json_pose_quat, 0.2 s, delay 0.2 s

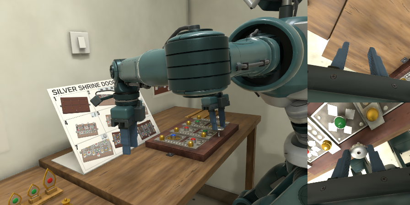R 239 -1 69, -16 5 -99, -34 -94 1, 36. L 330 410 113, 0 0 -100, 34 -94 0, 40. Base. Camera -88 834 359, 60 -77 -21, -80 -60 -5
{"right": {"position": [0.239, -0.001, 0.069], "rotation": [0.012, -0.981, 0.171, 0.085], "gripper": 0.036}, "left": {"position": [0.330, 0.410, 0.113], "rotation": [0.001, 0.985, 0.175, 0.000], "gripper": 0.040}, "base": [0.000, 0.000, 0.000]}

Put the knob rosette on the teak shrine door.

{"right": {"position": [0.239, -0.001, 0.065], "rotation": [0.014, -0.981, 0.172, 0.084], "gripper": 0.000}}
